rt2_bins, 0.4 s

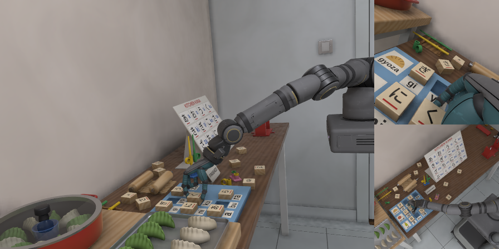R 554 450 40, 0 30 -95, 100 1 0, 22, tips 12 13 104, 12 59 105, 6 38 53. Base. Camera 220 1221 404, 39 -90 -18, -92 -38 -10

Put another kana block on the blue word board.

0 128 128 130 128 128 128 231 128 128 128 128 128 128 128 128 128 128 128 128
